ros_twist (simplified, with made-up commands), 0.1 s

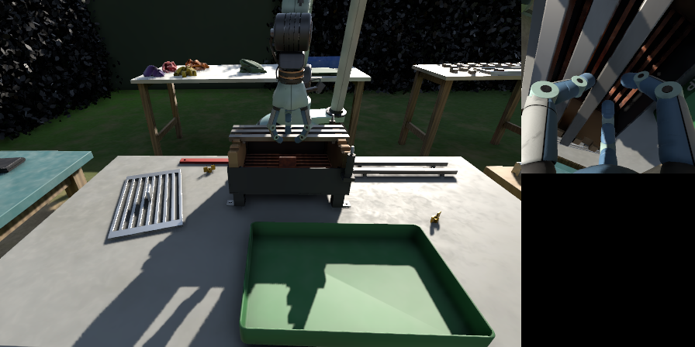R 326 -90 177, -14 2 -99, 98 -14 -14, 38, tips 0 -27 147, 24 13 147, -23 13 147. Base. Camera 996 -228 451, -86 8 -50, 10 99 -2

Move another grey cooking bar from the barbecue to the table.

twist: {linear: {x: -0.004, y: -0.007, z: -0.031}, angular: {x: 0.00, y: 0.00, z: 0.00}}
gripper: {position: 0.038}
thumb: {thumb_x: 0.000, thumb_y: 0.000, thumb_z: 0.000}
index: {index_x: 0.000, index_y: 0.000, index_z: 0.000}
middle: {middle_x: 0.000, middle_y: 0.000, middle_z: 0.000}
cmd_vel: {linear: {x: 0.000, y: 0.000}, angular: {z: 0.00}}
